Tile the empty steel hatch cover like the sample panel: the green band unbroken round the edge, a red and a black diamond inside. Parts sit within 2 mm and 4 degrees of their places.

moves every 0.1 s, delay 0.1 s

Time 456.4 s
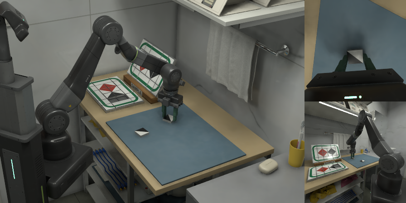C531 R526807726500600500584500446047e458689706

R499498500500500500490
R499492500500500500490
R497485501
R491480507500502500500
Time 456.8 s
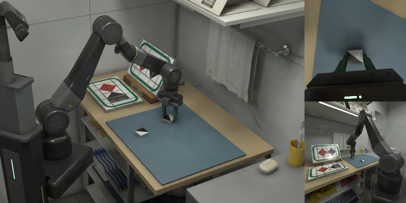C531 R526805727500600500584500445047e456688705

R483479514500504500500
R473482522500506500500
R465487529500508500500
R462491532500509500500
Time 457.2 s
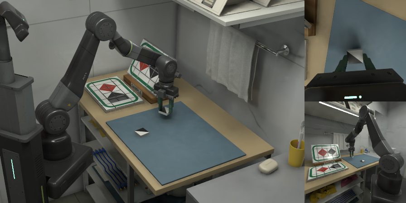C531 R518797734500600500580500440047e447683706

R462494533500509500500
R462496532501509501500
R461497532501509501500
R461499532500509500500
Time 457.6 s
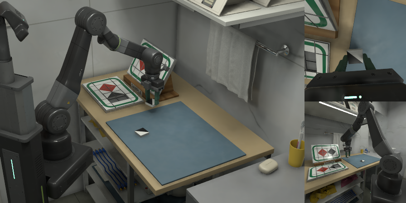C531 R501795748500600500571500429047e438680710

R461500533500509500500
R462502533501508500500
R462503532501508500500
R463505531500509500500
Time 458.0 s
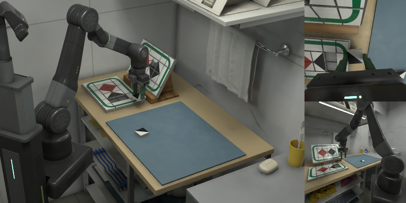C531 R485796761501600500561500421047e430679715

R465507529500508501500
R471509525501507501500
R477509519501505500500
R485509512500503500500
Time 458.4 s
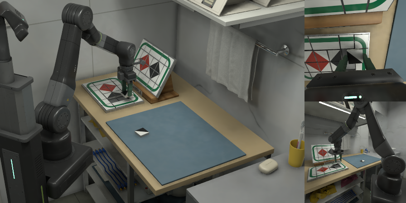C531 R471800773500600500552500414047e425680721

R492509506500502500500
R497506502
hold
hold
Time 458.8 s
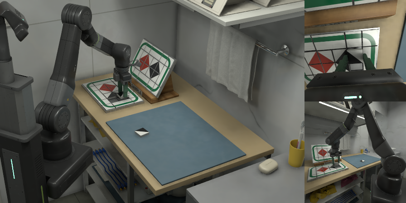C531 R468803776500600500550500413047e425682723

hold
hold
hold
R500499499
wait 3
R500502500
R499504500
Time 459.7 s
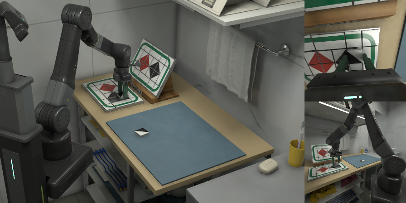C531 R468803776500600500550500413047e425682723

R499505499
R499505499
R500505499
R500505499
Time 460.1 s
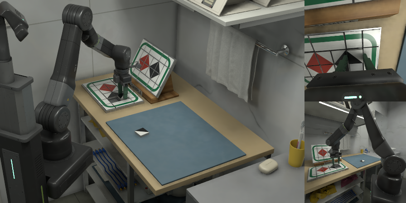C531 R468806776500600500550500413047e425682724

R499503499
R499502499
hold
hold
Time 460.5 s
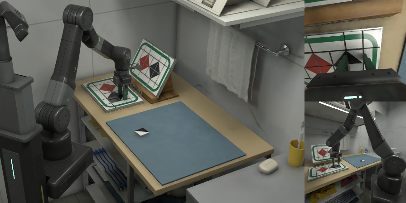C531 R468807776500600500550500413047e426683725

R500500499500500500511
hold
hold
hold
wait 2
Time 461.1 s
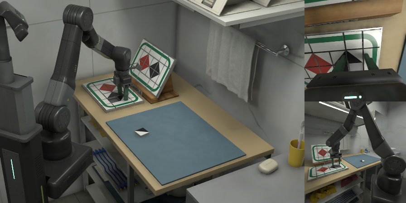C531 R468807776500600500550500413058e426683725

R499496499
R499488499
R502481493
R506479481500499500500
R510481467500498500500
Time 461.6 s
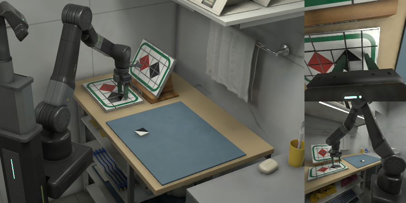C531 R468803775500600500550500413058e425681722

R513485456500498500500
R515489450500498500500
R515492448500497500500
R515494448500497500500
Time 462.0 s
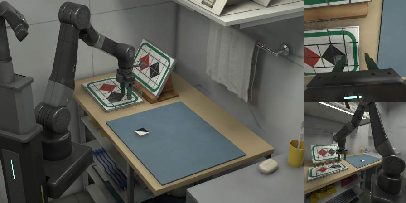C531 R474796758500600500552500415058e424676710

R516496448499497500500
R516498448
R516499447499498499500
R516500447500497499500
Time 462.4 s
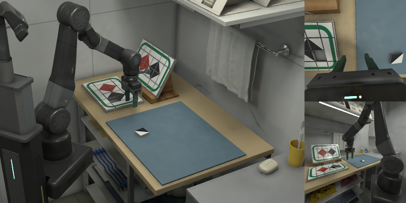C531 R481795736499600500556501417058e425672699

R516502448500497500500
R516504449499497500500
R515507450
R514509456499498499500
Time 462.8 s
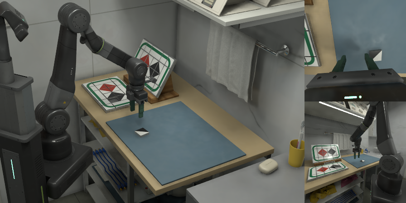C531 R489796714499600501559501419058e428671691

R511510464499498499500
R508511474499498500500
R505512484
R502512492
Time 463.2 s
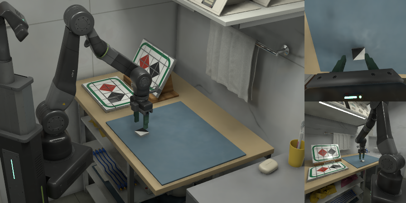C531 R494801697500600500562501421058e435673688

R500510497
R500509500
R499508501
R499506501
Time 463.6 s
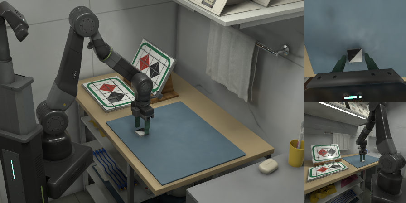C531 R495805696499600500562500421058e438674689

R499504500
hold
R499501500
hold
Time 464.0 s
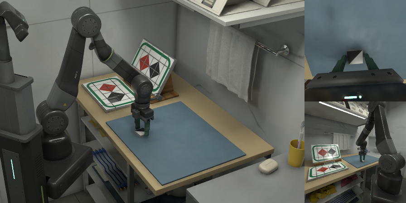C531 R495807696500600500562500421058e439675690

hold
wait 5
R498500500500500500460
R498500500500500500460
R499499500500500500460
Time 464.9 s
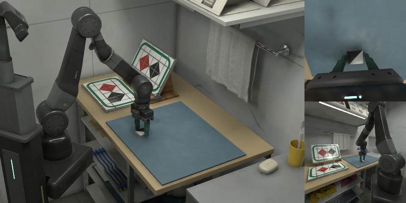C531 R495807696500600500562500421058e439675690

hold
hold
R499500500500500499490
R499495500500500499490
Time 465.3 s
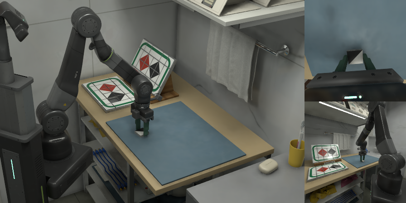C531 R495807696500600500562500421047e439675690

R499488500500500500490
R497482506
R491479517500501500500
R485481529500502500500
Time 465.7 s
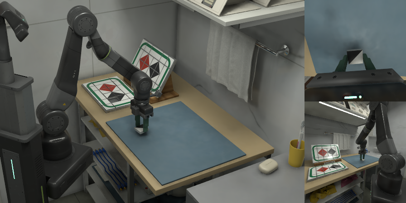C531 R493801699500600500561500421047e433672688

R480486540500502500500
R477491546501502500500
R475494548501503500500
R475496548
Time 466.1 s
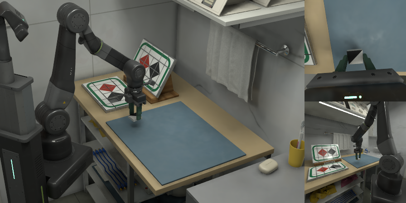C531 R484796717500600500558499419047e425671692

R476497549500502501500
R476499549500503501500
R476500549501503500500
R475502548501503500500
